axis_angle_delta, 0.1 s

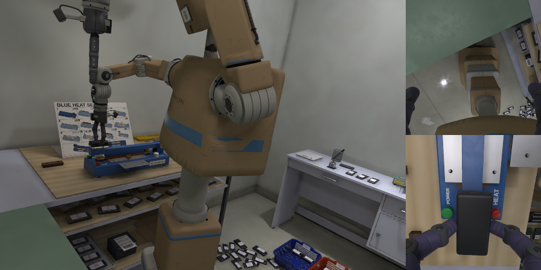R 291 -515 169, 0 0 -100, -36 93 0, 33, tips 0 -25 145, 0 24 146. L 340 58 526, 0 0 -100, 0 -100 0, 126, tips 0 75 146, 0 -74 147. Base. Camera 352 809 600, -39 -89 -25, -92 36 15

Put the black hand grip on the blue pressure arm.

right position: 0.0 -0.1 0.0; rotation: -0.20 0.13 0.97 1.3; gripper: 1.9; thumb: 0.0 2.6 -1.1; index: 0.0 -3.7 -1.8
left position: 0.0 0.0 0.0
base: 0.0 0.0 0.0
